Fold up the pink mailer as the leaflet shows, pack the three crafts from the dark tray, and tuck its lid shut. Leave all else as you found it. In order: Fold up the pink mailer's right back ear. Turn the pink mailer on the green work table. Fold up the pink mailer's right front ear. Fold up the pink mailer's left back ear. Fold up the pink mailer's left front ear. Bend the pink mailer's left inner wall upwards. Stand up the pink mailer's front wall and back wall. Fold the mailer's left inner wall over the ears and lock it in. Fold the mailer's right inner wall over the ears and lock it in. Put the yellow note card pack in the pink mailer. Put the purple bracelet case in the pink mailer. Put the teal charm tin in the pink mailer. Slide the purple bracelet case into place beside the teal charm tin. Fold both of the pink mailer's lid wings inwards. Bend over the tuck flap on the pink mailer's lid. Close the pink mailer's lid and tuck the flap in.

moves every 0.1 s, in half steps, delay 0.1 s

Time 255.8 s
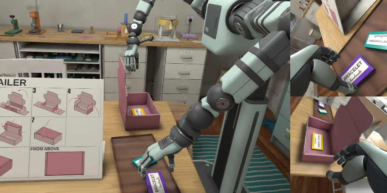C524 R495587536524597490458501409027t513520604i518559605m503559605r489559602e520482588 L517614386501600500598500519069t513502605i517420605m503419605r489419602e586509384

L504542504e456514504
L501544506
L501536506
L503518506
hold
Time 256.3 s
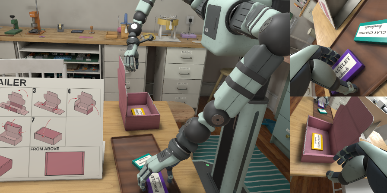C524 R495587536524597490458501409027t513520604i518559605m503559605r489559602e520482588 L517624386501600500598499520069t513502605i517420605m503420605r489419602e578515384

hold
hold
hold
Lt500499500i500502500m500502500r500502500
Lt500495500i500506500m500505500r500505500
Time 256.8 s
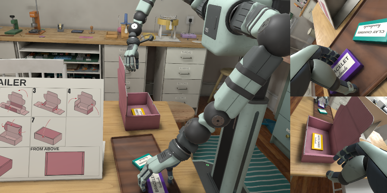C524 R495587536524597490458501409027t513520604i518559605m503559605r489559602e520482588 L518625386501600500598500520069t513502605i517420605m503420605r489419602e577515385

Lt500492500i500509500m500508500r500508500
Lt500490500i500510500m500510500r500510500
Lt500489500i500511500m500511500r500511500
Lt500489500i500505500m500510500r500507500
Lt500498500i500501500m500499500r501500500
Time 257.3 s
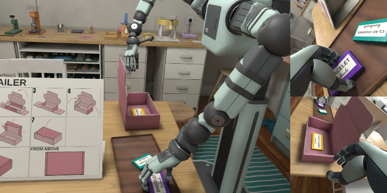C524 R495587536524597490458501409027t513520604i518559605m503559605r489559602e520482588 L518625386501600500598500520049t513493605i517432605m503431605r489431602e577515385

Lt500492500i500502500r501500500
Lt500488499i500505500m500499500r500501500
Lm500502500r500501500
Lt500488499i500508500m500504500
Li500508499m500504499r500502500
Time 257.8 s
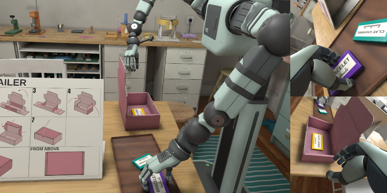C524 R495587536524597490458501409027t513520604i518559605m503559605r489559602e520482588 L518625386501600500598500520047t513491605i518432605m503431605r490431602e577515385

hold
L502496500
L502484500
L502468502
L501452510500498502500e567502490
L502444522e608540493
L503442532e619574504
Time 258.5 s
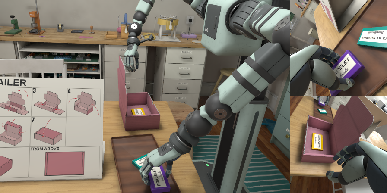C524 R495587536524597490458501409027t513520604i518559605m503559605r489559602e520482588 L517618388500600500598500520047t513491605i518432605m503431605r489431602e585515383

L505442540
L504442568
L504446596
L500454614
L498464619
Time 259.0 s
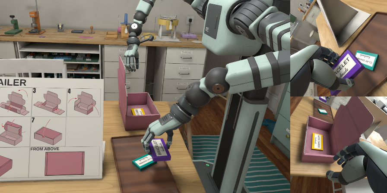C524 R495587536524597490458501409027t513520604i518559605m503559605r489559602e520482588 L518603405500600500598500520047t513491605i518432605m503431605r489431602e603526384

L498476615
L498484613
L496490613502500498500
L494492613e316448594
L492494609e324466624
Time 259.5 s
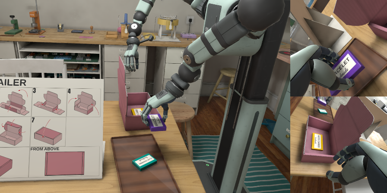C524 R495587536524597490458501409027t513520604i518559605m503559605r489559602e520482588 L516599434501600499598500520047t513491605i518432605m503431605r489431602e565503389

L489496607
L487496608t499488499
L484500614
L482504618
L480508620e457520652
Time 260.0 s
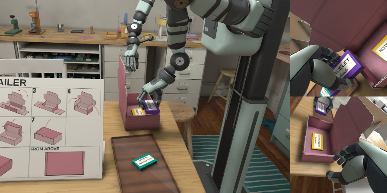C524 R495588536524597490458501409027t513520604i518559605m503559605r489559602e520482588 L512598463500600500598500520047t513491605i518432605m503431605r489431602e526497430

L478518618e477530625
L477534608e487544600
L478548588
L484556548
L491562511
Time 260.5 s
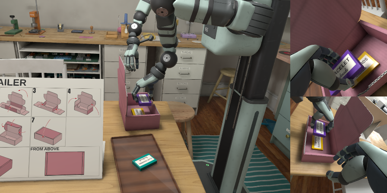C524 R495587537524597490458500409027t513520604i518559605m503559605r489559602e520482588 L505607491500600499598500521047t513491605i518432605m503431605r489431602e519506461

L493564495e497558492
L493558495e499556486
L498544496
L500528498
hold
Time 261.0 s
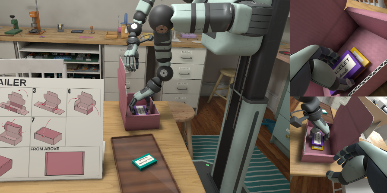C524 R495587536524597490458500409027t513520604i518559605m503559605r489559602e520482588 L503622490500600499598500521047t513491605i518432605m503431605r489431602e519519462

hold
hold
L504500498t500489499i500506500m500502500
L504492498500498500500t500495500i500503500m500501500r500501500
L502454498t500501500i500500499m500499500r500499500
L503416494500502500500i500499500
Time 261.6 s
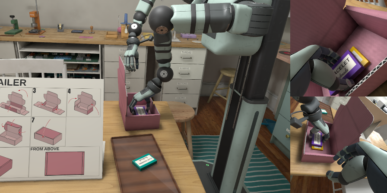C524 R495588537524597490458500409027t513520604i518559605m503559605r489559602e520482588 L503621490500600499598500521048t512492605i517432605m503431605r489431602e519520462

L517402468500518500500m500499500r500499500
L533414439500534500500t500501500i500499500m500499500r500499500e511416397
L537438416500538500500i500499500m500498500r500498500
L534466411500534500500t500505500i500494500m500495500r500494500e541454348
L531480413502532500500i500494500m500495500r500494500e561456348
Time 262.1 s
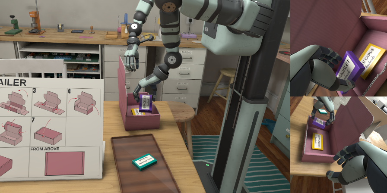C524 R495587536524597490458500409027t513520604i518559605m503559605r489559602e520482588 L509601477500600499600500499053t512494605i518429605m503428605r489428602e521501444

L523486420500530500500t500503500m500496500e576462357
L517488424500528500500i500498500e583474374
L515492420500530500500e589482392
L509494401502536500500e607488394
L506500385502542502500
